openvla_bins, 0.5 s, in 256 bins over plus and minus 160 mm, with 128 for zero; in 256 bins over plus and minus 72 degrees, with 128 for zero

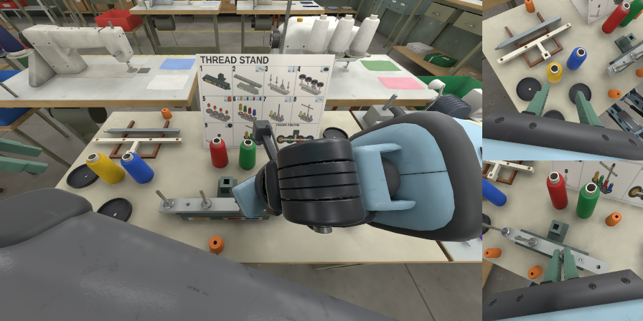R 17 59 353, -27 19 95, 85 -42 32, 7. L -432 -3 335, 34 24 91, 71 57 -41, 50. Base. Head 17 53. Camera 1220, 0 -60 -80

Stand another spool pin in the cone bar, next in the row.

122 132 132 128 128 128 1 128 128 128 128 128 128 115 128 128 128 128 128
